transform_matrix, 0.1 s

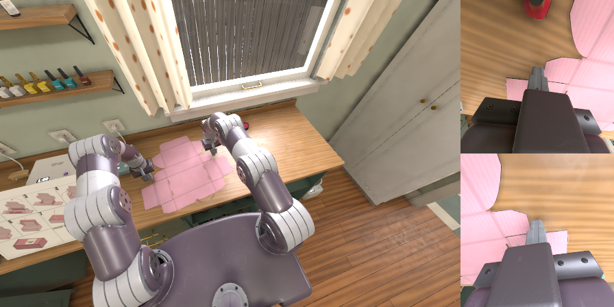R 582 -97 27, -1 0 -100, 16 -99 0, 0. L 526 265 27, 0 0 -100, 15 -99 0, 0. Base. Camera 15 -21 813, 55 -18 -81, -31 -95 0
right matrix: 0.987 0.158 -0.010 0.582 0.158 -0.987 -0.004 -0.097 -0.011 0.002 -1.000 0.027; gripper: 0.000
left matrix: 0.988 0.153 0.000 0.526 0.153 -0.988 -0.003 0.265 -0.001 0.002 -1.000 0.027; gripper: 0.000
base: 0.000 0.000 0.000

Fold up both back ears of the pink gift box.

right matrix: 0.987 0.158 -0.006 0.584 0.158 -0.987 -0.003 -0.094 -0.006 0.002 -1.000 0.017
left matrix: 0.987 0.162 0.009 0.528 0.162 -0.987 0.003 0.266 0.010 -0.001 -1.000 0.016
